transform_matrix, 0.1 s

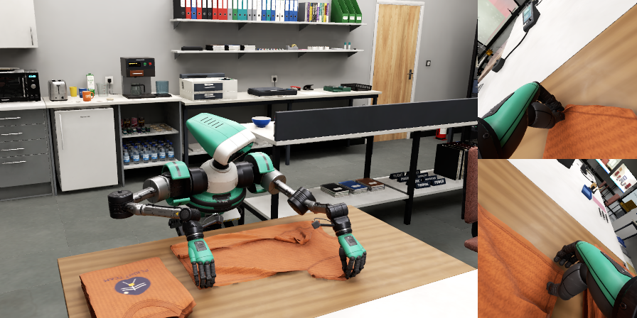R 666 -276 21, 1 0 -100, 100 -1 1, 46, tips 15 16 124, 21 77 126, 4 77 126, -12 78 122, -28 79 109. L 831 189 17, -1 1 -100, -100 1 1, 0, tips 16 -38 125, 21 -51 126, 6 -48 126, -13 -47 122, -28 -49 109. Base. Camera 1960 -783 819, -87 42 -26, 43 90 1
right matrix: 0.006 1.000 0.006 0.666 1.000 -0.006 0.003 -0.276 0.003 0.006 -1.000 0.021; gripper: 0.046; thumb: 0.015 0.016 0.124; index: 0.021 0.077 0.126; middle: 0.004 0.077 0.126; ring: -0.012 0.078 0.122; little: -0.028 0.079 0.109
left matrix: -0.012 -1.000 -0.012 0.831 -1.000 0.012 0.011 0.189 -0.011 0.012 -1.000 0.017; gripper: 0.000; thumb: 0.016 -0.038 0.125; index: 0.021 -0.051 0.126; middle: 0.006 -0.048 0.126; ring: -0.013 -0.047 0.122; little: -0.028 -0.049 0.109
base: 0.000 0.000 0.000

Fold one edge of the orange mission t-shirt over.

right matrix: 0.006 1.000 0.006 0.667 1.000 -0.006 0.003 -0.276 0.003 0.006 -1.000 0.019; gripper: 0.045; ring: -0.013 0.078 0.122
left matrix: -0.012 -1.000 -0.011 0.831 -1.000 0.012 0.011 0.189 -0.011 0.011 -1.000 0.016; thumb: 0.020 -0.078 0.104; index: 0.019 -0.030 0.116; middle: 0.005 -0.036 0.120; little: -0.028 -0.050 0.109
